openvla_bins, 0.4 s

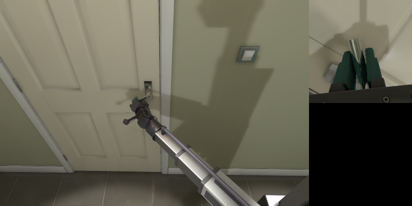R -97 -8 1194, -30 -49 82, -67 -50 -55, 19. Base. Camera 1837, -3 -68 -73

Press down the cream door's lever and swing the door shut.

128 126 130 128 127 127 0 128 128 128
